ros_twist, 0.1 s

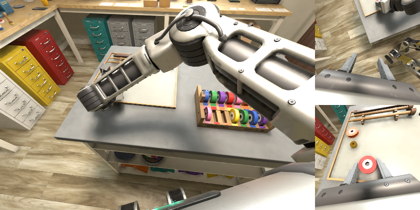R 534 70 21, 74 -11 -67, -14 -99 0, 51. L 335 327 217, 31 -15 -94, -79 -59 -17, 61. Base. Head -14 52. Camera 113 -18 427, 60 -15 -79, -24 -97 0

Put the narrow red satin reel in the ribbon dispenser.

right_twist: {linear: {x: -0.052, y: -0.090, z: 0.117}, angular: {x: 0.22, y: 0.17, z: -0.22}}
right_gripper: {position: 0.045}
left_twist: {linear: {x: 0.000, y: 0.000, z: 0.000}, angular: {x: 0.00, y: 0.00, z: 0.00}}
left_gripper: {position: 0.061}
cmd_vel: {linear: {x: 0.000, y: 0.000}, angular: {z: 0.00}}
head: {pan: 0.00, tilt: 0.00}
